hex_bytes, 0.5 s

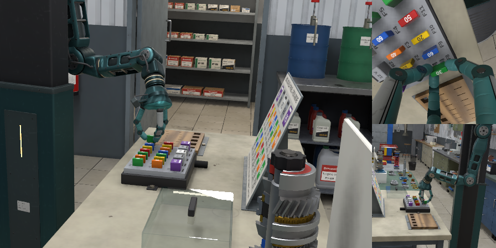R -78 398 1394, 0 100 0, -38 0 93, 18, tips 0 -12 152, 26 15 151, -9 5 152. Base. Camera 480, 1 25 97, 100 -5 0

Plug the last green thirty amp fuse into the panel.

80481987089280B789FB380080080080C7F97FF7F3800800800800800
